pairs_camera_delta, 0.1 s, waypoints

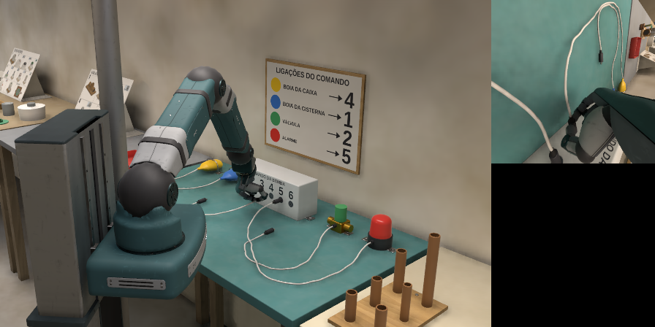R 53 119 1845, 70 58 42, -61 17 77, 3, tips 18 34 106, 19 58 108, 7 45 62. Base. Camera 757, 0 -95 -32

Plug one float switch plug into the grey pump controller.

position x=+9 y=-2 z=+6 rotation rx=+0.3 ry=+0.0 rz=+0.2 grip=-3 thumb thumb_x=+0 thumb_y=+6 thumb_z=-4 index index_x=+2 index_y=-10 index_z=-6 middle middle_x=+0 middle_y=+0 middle_z=+0 | base forward=+0 left=+0 turn_left=+0.0
